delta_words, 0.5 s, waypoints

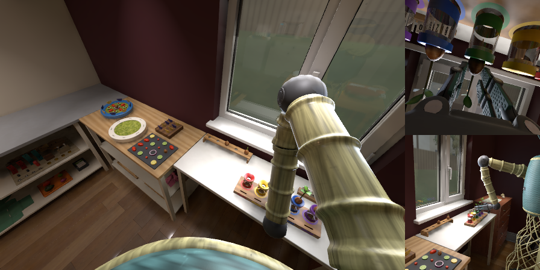R 402 721 397, 54 28 79, -83 0 56, 31. Base. Camera 1667, 0 67 75, 100 0 0

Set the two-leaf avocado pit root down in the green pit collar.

R down 7 close 4 B500500500
